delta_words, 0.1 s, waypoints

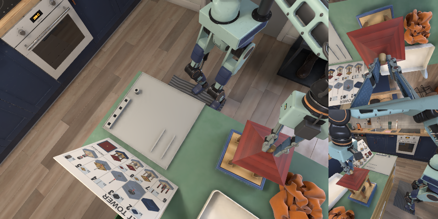R 242 553 84, -16 94 -31, 89 0 -45, 21. Base. Camera 879, -12 93 36, 99 13 0

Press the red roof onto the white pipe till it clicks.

R left 1 down 15 tipaway 0 close 21 B500500500
